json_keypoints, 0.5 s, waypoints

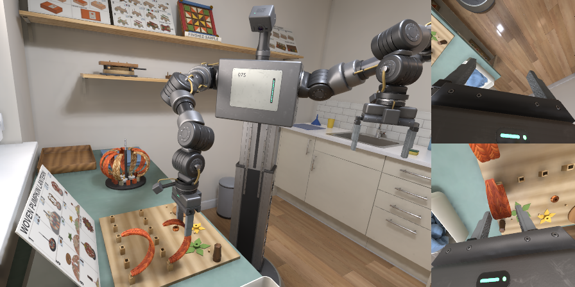R 610 -65 153, 2 -2 -100, -60 -80 0, 53. L 432 430 443, 0 0 -100, 0 100 0, 110. Base. Camera 1202 247 598, -90 -35 -25, -37 92 7
{"right": {"points": [607.0, -62.5, 272.7, 631.5, -35.8, 152.6, 587.7, -93.7, 152.8]}, "left": {"points": [431.9, 430.2, 563.1, 431.8, 495.2, 443.1, 431.9, 365.2, 443.1]}, "base": [0.0, 0.0, 0.000]}

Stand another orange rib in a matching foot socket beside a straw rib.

{"right": {"points": [606.9, -62.1, 272.3, 623.5, -45.8, 152.4, 595.5, -82.9, 152.4]}, "left": {"points": [431.9, 430.2, 563.1, 432.0, 495.2, 443.1, 432.0, 365.2, 443.1]}, "base": [0.0, 0.0, 0.001]}
